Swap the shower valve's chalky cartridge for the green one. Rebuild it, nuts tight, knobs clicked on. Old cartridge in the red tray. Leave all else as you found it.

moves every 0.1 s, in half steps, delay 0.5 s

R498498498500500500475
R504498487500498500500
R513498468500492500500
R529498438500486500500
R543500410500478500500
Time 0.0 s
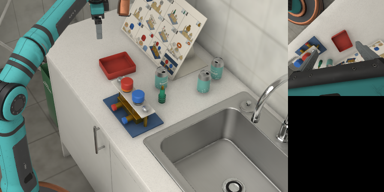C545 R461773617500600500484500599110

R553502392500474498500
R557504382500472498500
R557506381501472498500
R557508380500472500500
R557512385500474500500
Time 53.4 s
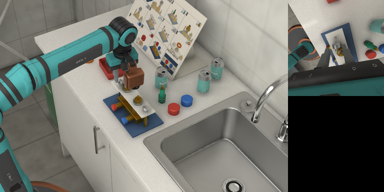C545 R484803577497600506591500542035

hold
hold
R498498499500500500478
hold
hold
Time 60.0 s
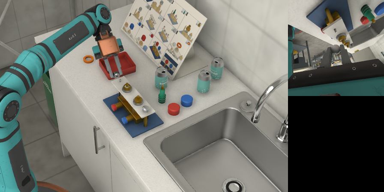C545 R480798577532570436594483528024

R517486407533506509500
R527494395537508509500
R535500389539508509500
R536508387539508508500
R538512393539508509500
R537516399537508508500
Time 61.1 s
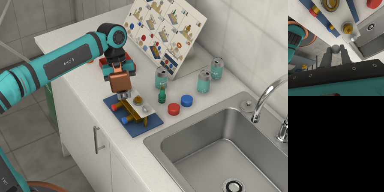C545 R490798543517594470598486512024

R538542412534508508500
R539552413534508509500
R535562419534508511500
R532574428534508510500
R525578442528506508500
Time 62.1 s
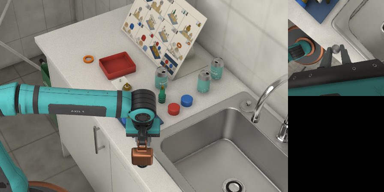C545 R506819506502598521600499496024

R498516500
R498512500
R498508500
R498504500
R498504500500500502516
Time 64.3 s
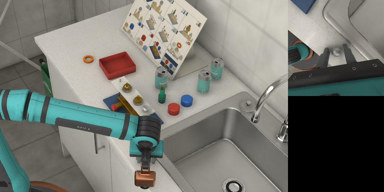C545 R508832503501597524600500495040

R498408604498568502497
R499410616501570502500
R498414620503570501500
R497426623503568501500
R497440616503564501500
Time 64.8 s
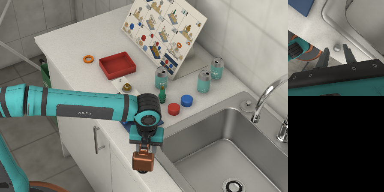C545 R507821507501600500598500480040

R497470595503552500500
R497496565503538500500
R497510534503522500500
hold
hold
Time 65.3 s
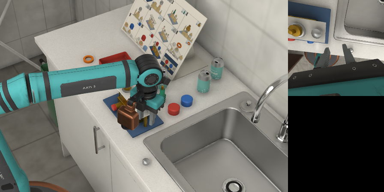C545 R507802532500600499574499433037

hold
hold
hold
R498510499
R498520496
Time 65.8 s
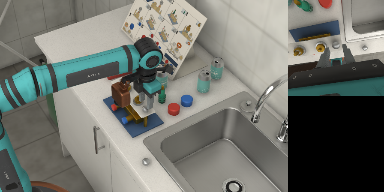C545 R507802544500600500557500418037

R498532496
R497532498
R498528499
R498520499
R498510499
hold
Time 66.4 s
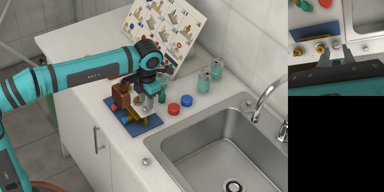C545 R507804544500600500557500418037

hold
R498498499500500500475
hold
hold
hold
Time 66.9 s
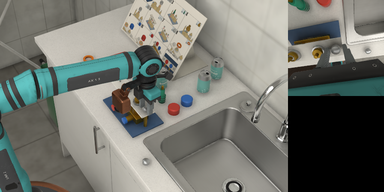C545 R507809543500600500557500418037

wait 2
R498498499500454500500
R498498499500406500500
R498498499500370500500
R499498499500364500500
R499498498500364500500
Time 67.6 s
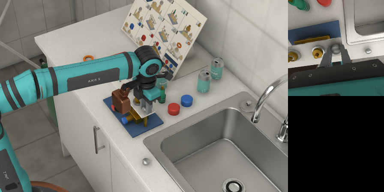C545 R507809544500600500557500418025

R499498498500364500500
R500498500500364500500
R498498500500364500500
R498498499500364500500
R498498499500364500500
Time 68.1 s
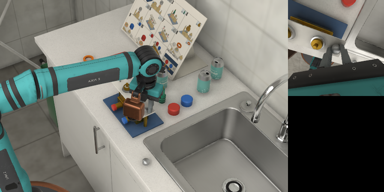C545 R507809543500600500598500479025

R499498499500362500500
R499498498500362500500
R499498498500364500500
R500498498500364500500
R498498500500364500500
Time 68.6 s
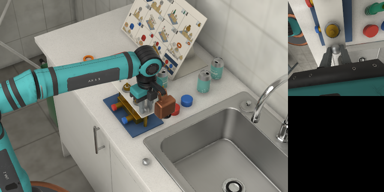C545 R507809544500600500567500574025

R498498500500364500500
R498498499500364500500
R498498499500364500500
R499498499500364500500
R499498498500364500500
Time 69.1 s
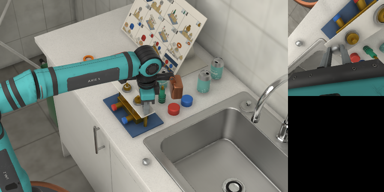C545 R507809544500600500469500595025

R499498498500362500500
R500498498500362500500
R498498500500364500500
R498498499500364500500
R498498499500364500500
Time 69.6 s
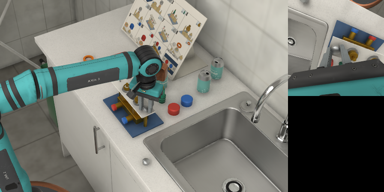C545 R507809544500600500402500521025

R499498499500364500500
R499498498500364500500
R499498498500372500500
R500498498500410500500
R500498500500454500510
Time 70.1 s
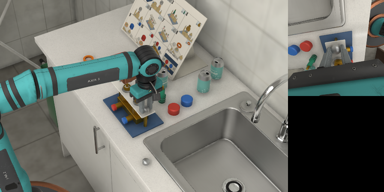C545 R507809544500600500433500426025

R498498500500488500508
R498498500
hold
R498498498500508500500
R498498500500546500500
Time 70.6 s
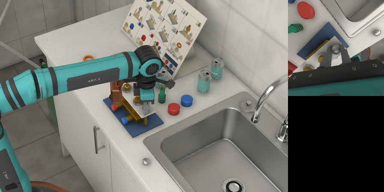C545 R507809544500600500517500401027

R498498500500592500500
R498498500500626500500
R498498498500636500500
R498498499500636500500
R497498499500636500500
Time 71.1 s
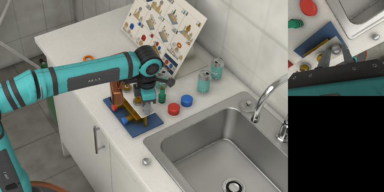C545 R507809543500600500512500401033

R499498498500636500500
R498498499501636498500
R498498499501636498500
R498498499501636498500
R498498500500636500500
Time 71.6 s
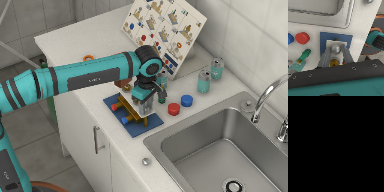C545 R507809544500600500423500436033

R498498500500638500500
R497496499500638500500
R497496499500636500500
R499498499500636500500
R498498499500636500500
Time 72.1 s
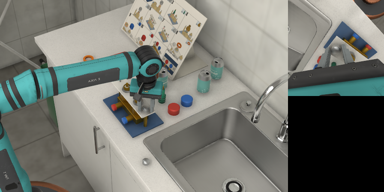C545 R507809544500600500406500534033

R498498499498636499500
R498498500498636500500
R498498500498636500500
R498498499500630500500
R497498499500590500500
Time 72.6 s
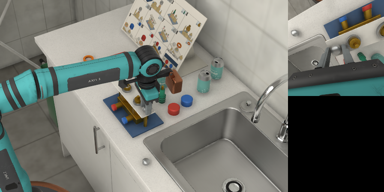C545 R507809544499600501483499599033

hold
R499498499500510500500
R498498499500500500467
hold
hold
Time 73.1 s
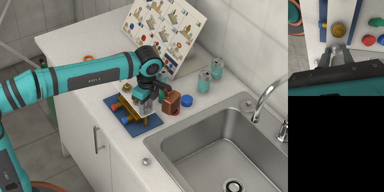C545 R507809543500600501572500569033

hold
hold
hold
R498498499498454499500
R498498499498408499500
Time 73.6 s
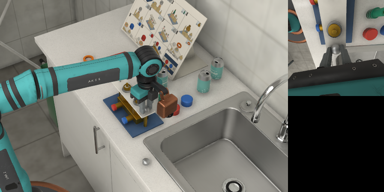C545 R507809543500600500575500566025

R499498499500370500500
R497498500500364500500
R497498499500364500500
R498498498500364500500
R498498500500364500500
R498498500500364500500
R498498499500364500500
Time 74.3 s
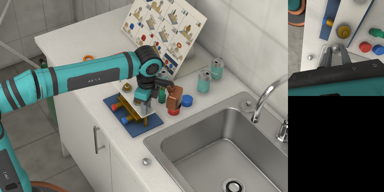C545 R507809543500600500520500598025

R498498499500364500500
R499498499500364500500
R499498498500364500500
R499498498500362500500
R498498498500362500500
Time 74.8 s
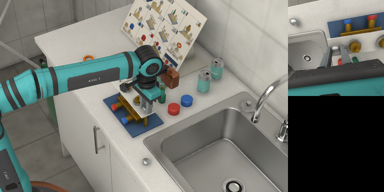C545 R507809544500600500426500567025

R498498498500364500500
R499498497500364500500
R499498497500364500500
R499498499500364500500
R499498498500364500500
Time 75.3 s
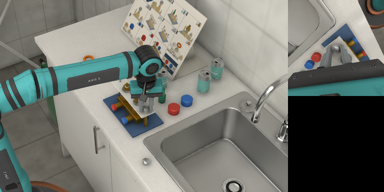C545 R507809544500600500405500469025

R499498498500372500500
R500498498500410500500
R500498498500454500510
R500498500500488500508
hold
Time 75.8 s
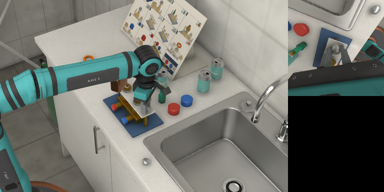C545 R507809544500600500479500402025

hold
R498496500500508500500
R498498498500546500500
R498498498500592500500
R498498498500626500500
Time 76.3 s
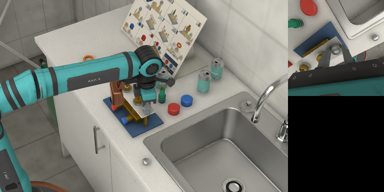C545 R507809544500600500519500402033

R498498500500636500500
R498498500502636500500
R497498499502636499500
R496498498502636499500
R497498497500636500500
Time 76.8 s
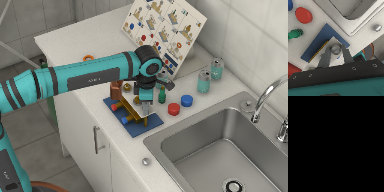C545 R507809543500600500476500403033

R498498499500636500500
R498498499500636500500
R498496500500638500500
R498498500500638500500
R499498498500636500500
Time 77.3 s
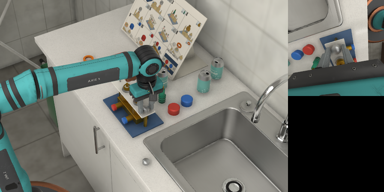C545 R507809543500600500404500472033

R499498498499636498500
R499498499499636499500
R497496501499636497500
R498498499501636498500
R498498500500636500500
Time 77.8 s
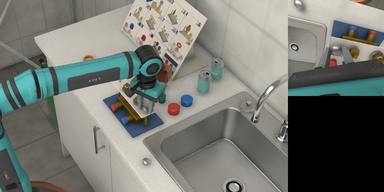C545 R507809544499600500428499570033

R498498498500636500500
R498498500500628500500
R497498499500590500500
R497498500500546500500
hold
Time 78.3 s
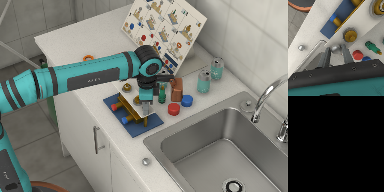C545 R507809543500600500524500597033

R498498499500500500467
hold
hold
hold
hold
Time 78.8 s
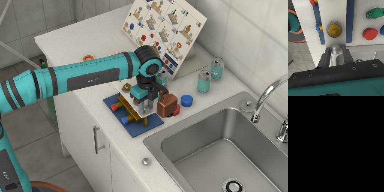C545 R507809543500600500576500565033

hold
R498498499500454500500
R498498499500408500500
R499498499500370500500
R499498498500364500500
R497498499500364500500
R498498498500364498500
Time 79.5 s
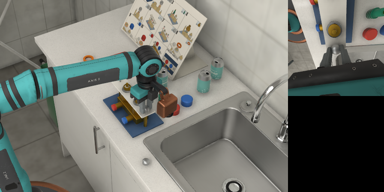C545 R507809543500600500575500566024

R498498500500364498500
R498498500500364500500
R498498499500364500500
R498498499500364500500
R499498499500362500500
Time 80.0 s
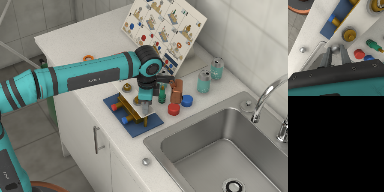C545 R507809544500600500489500599024

R499498498500364500500
R499498498500364500500
R498498498500364500500
R498498498500362500500
R499498497500362500500
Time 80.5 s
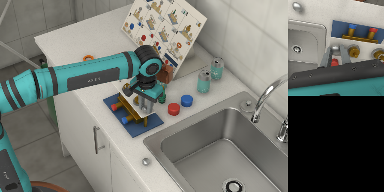C545 R507809544500600500409500541024

R498498499500364500500
R499498499500364500500
R499498498500364500500
R499498498500372500500
R500498498500410500500
